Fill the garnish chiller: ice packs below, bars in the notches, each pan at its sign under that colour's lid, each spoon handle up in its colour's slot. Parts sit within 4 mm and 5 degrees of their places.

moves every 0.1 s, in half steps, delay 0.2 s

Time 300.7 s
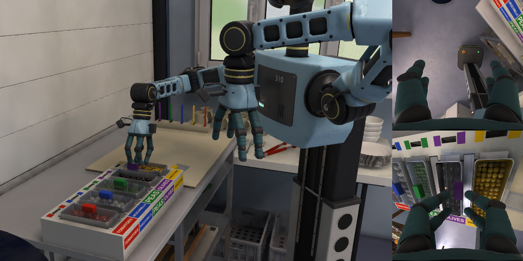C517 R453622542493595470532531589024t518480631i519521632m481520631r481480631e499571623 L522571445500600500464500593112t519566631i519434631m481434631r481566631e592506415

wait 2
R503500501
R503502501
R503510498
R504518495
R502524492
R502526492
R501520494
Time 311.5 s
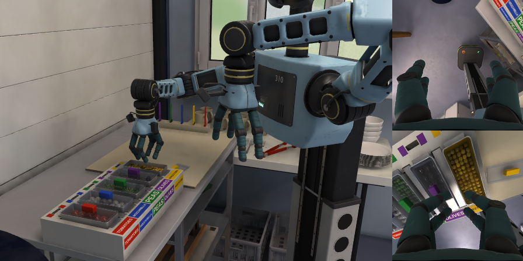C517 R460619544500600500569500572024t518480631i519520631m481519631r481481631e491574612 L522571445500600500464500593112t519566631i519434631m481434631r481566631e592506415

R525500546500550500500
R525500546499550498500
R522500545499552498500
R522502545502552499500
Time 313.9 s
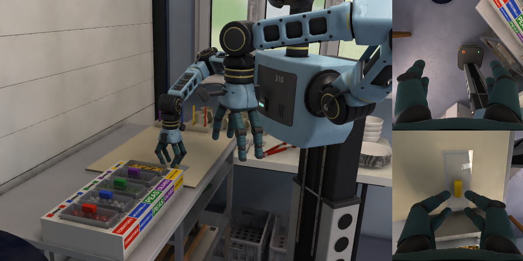C517 R477639578500600499586500449024t518480631i519520631m481520631r481480631e515554638 L522570445500600500464500593112t519566631i519434631m481434631r481566631e592506415

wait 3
R502498499
hold
hold
R502502499
R502504499
R502516499
R502526499
R502536499
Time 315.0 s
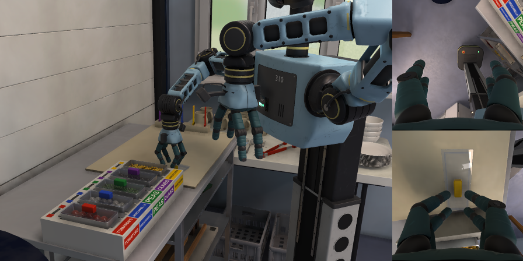C517 R477639577500600499586500449024t518480631i519520631m481520631r481480631e515555638 L522570445500600500464500593112t519566631i519434631m481434631r481566631e592506415

R503538501
R503530501
hold
hold
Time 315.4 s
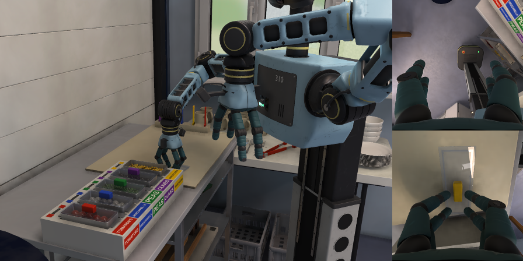C517 R477644577500600499586500449024t518480631i519520631m481520631r481480631e514557637 L522570445500600500464500593112t519566631i519434631m481434631r481566631e592506415

hold
hold
Rt500505500i500494500m500495500r500505500
hold
Rt500505500m500495500
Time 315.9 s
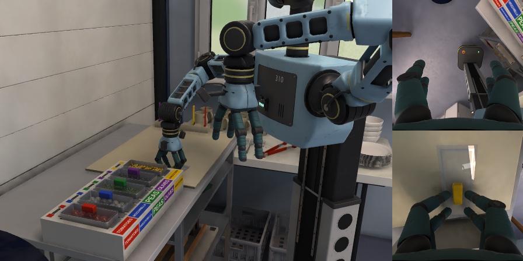C517 R477646577500600499586500449024t518480631i519520631m481520631r481480631e513559637 L522570445500600500464500593112t519566631i519434631m481434631r481566631e592506415

Ri500498500m500498500
Rt500507497i500489496m500489496r500510496
Rt500515493i500477489m500478489r500521490
R503496501t500519490i500470483m500472484r500527485
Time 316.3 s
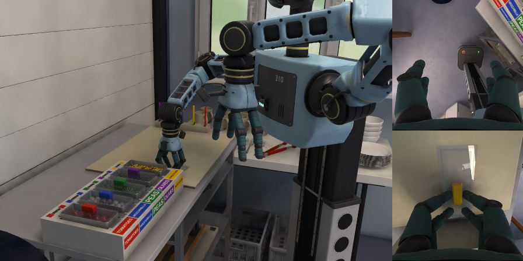C517 R477646577500600499586500449014t518485631i519515632m481515631r481485631e513559637 L522570445500600500464500593112t519566631i519434631m481434631r481566631e592506415

R503490501t500517492i500473485m500481489r500519489
R502482499t500516493i500473486m500484491r500516491
R502478499m500485492r500516492
R502482499
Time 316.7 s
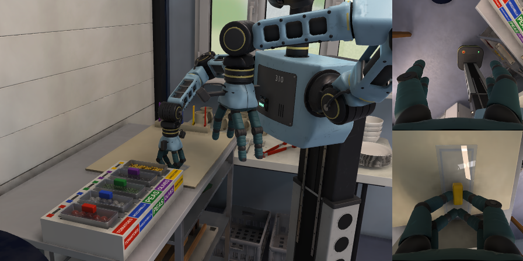C517 R477645577500600499586500449010t518487630i519514631m481505627r481494627e513558637 L522570445500600500464500593112t519566631i519434631m481434631r481566631e592506415

R503488501i500474487r500515492
hold
Rt500514494i500475487m500485492r500514492
Ri500476488m500486493r500513493
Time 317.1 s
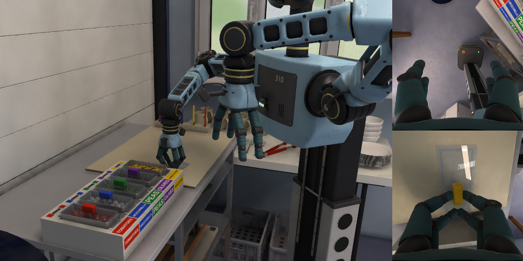C517 R477643577500600499586500449010t518487630i519514631m481505627r481495627e514557638 L522570445500600500464500593112t519566631i519434631m481434631r481566631e592506415

R502498499
Rm500487493
R502486499t500513495i500477488r500512493
R502462499500498500500
R501430497500492500500
R497398492500484500500
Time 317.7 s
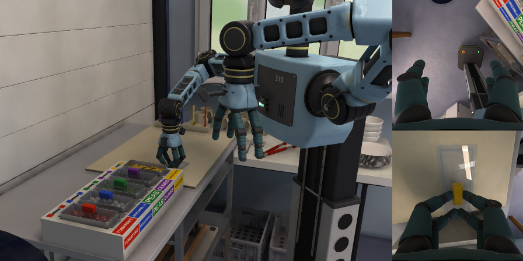C517 R477642577500600499586500449010t518487630i519514631m481505628r481495627e514557638 L522570445500600500464500593112t519566631i519434631m481434631r481566631e592506415

R496384486502474499500t500513495i500478489m500488494r500511494
R491388482502464499500i500479490
R489406479502456499500m500489494r500511495
R486428475500450500500t500512495
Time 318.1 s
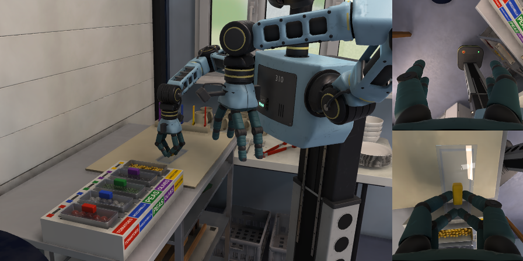C517 R476627576500600500591500457010t518487630i519513631m481505628r481494627e516551639 L522570445500600500464500593112t519566631i519434631m481434631r481566631e592506415

R485448474500448500500
R485462474500448500500
R485474474502448499500i500480491m500490495r500510495
R486482475502448499500
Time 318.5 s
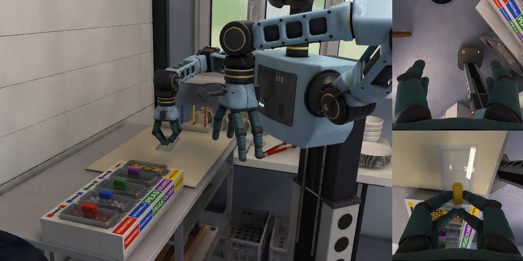C517 R474615572500600500598500483010t518487630i519514631m481506628r481494628e514552638 L522571445500600500464500593112t519566631i519434631m481434631r481566631e592506415

R487490473500448500500t500511496
R488494474500448500500r500509495
R488498474500448500500
R486502475500448500500
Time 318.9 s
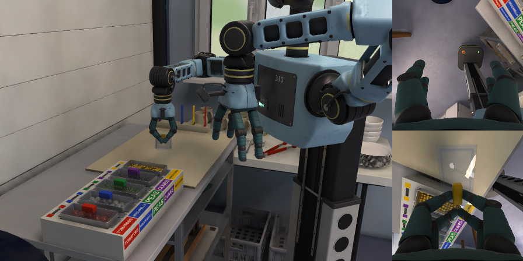C517 R471613568500600500599500511011t518487630i519514631m481506628r481494628e509558635 L522570445500600500464500593112t519566631i519434631m481434631r481566631e592506415

R485504474500450500500i500481492m500491496r500509496
R485506474500450500500e476524478
R485506474499450503500e476516478
R486506475499448503500e479518478
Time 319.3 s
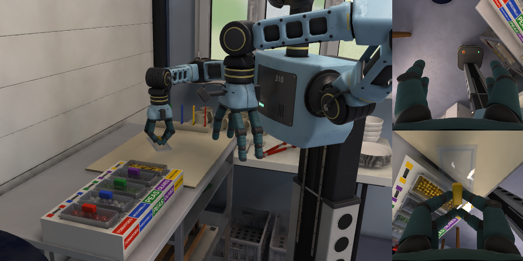C517 R469613564500600500592499539011t518486630i519514631m481506628r481494628e505563632 L522570445500600500464500593112t519566631i519434631m481434631r481566631e592506415

R488508474498448501500t500510496i500482492m500492496r500508496e479522475
R488508474500448500500i500483492m500493496r500507496e479522475
R486508475500450500500t500509497m500493497r500506497
R486508475500448500500
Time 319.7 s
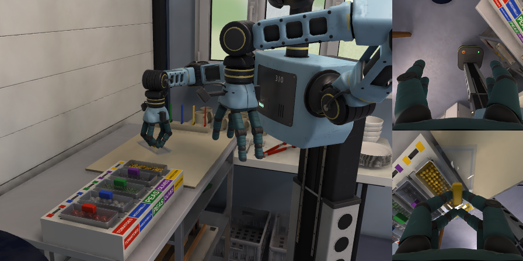C517 R466614560500600500578500563011t518486630i519514631m481506628r481494628e502566628 L522570445500600500464500593112t519566631i519434631m481434631r481566631e592506415

R485508474500450500500
R486512475500450500500
R487516477498454501500i500484493
R490522480499458503500m500494497
